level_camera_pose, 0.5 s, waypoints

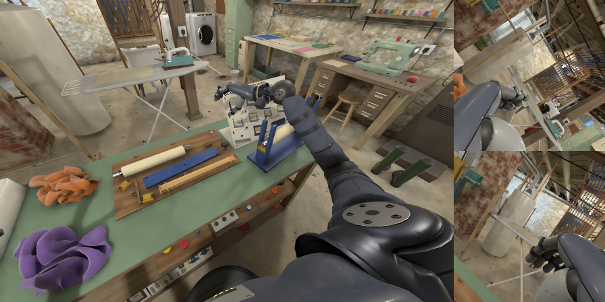R -12 299 538, -55 80 24, -65 -60 47, 62, tips 15 9 124, 21 85 126, 4 85 125, -13 85 122, -28 87 110. L -465 292 99, 36 -17 92, 93 3 -36, 96, tips 15 12 123, 21 -106 124, 4 -106 125, -13 -107 122, -28 -104 102. Base. Head -26 46. Camera 583, 0 72 70, 100 0 0
R497575385445580524435440547062t500500500i500500500m500500500r500500500l500500500 L384573275536483592593503464096t500500500i500500500m500500500r500500500l500500500 B500500500 E500500

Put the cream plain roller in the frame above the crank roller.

R452593376444583507442454567062t500499500m500501500
